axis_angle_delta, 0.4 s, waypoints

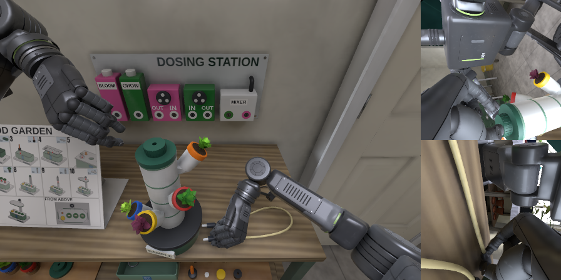R 373 -11 13, -7 73 -67, -100 -9 0, 2, tips 15 33 124, 16 57 125, 6 44 63, -10 41 57, -21 40 52. L 398 168 352, 21 -64 -74, 96 26 4, 12, tips 15 -28 124, 15 -66 125, 6 -43 74, -10 -40 66, -21 -39 60. Base. Head 0 33. Camera 122 1 551, 79 0 -61, 0 -100 0

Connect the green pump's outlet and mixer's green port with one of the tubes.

right position: 0.1 -0.1 1.6; rotation: -0.63 -0.77 0.07 0.1; gripper: 0.0; thumb: 0.2 1.5 -0.5; index: 0.3 -1.5 -0.6; middle: 0.0 0.1 -0.1; ring: -0.1 0.1 0.0; little: 0.0 0.2 -0.1
left position: 1.4 0.6 0.6; rotation: -0.43 0.33 0.84 4.8; gripper: 1.3; thumb: 0.0 0.0 0.0; index: 0.0 0.0 0.0; middle: 0.0 0.0 -0.1; ring: 0.0 0.0 0.0; little: 0.0 0.0 -0.1
base: 0.0 0.0 0.0
head: 0.1 -0.2
